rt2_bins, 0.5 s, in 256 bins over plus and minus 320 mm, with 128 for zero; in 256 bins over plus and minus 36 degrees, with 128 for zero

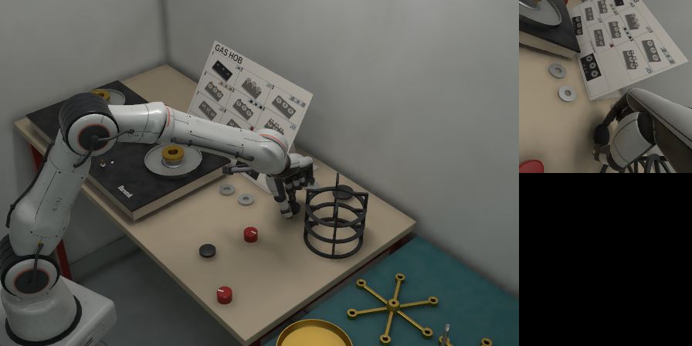R 633 -338 38, 6 -23 -97, 95 31 -1, 26, tips 22 34 176, 22 100 178, 9 62 90, -14 59 81, -31 59 73. Base. Camera -591 -940 1187, 69 39 -61, 49 -87 0

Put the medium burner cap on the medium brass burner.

0 126 168 143 128 127 120 233 128 128 128 128 128 128 128 128 128 128 128 128 128 128 128 128 128 128
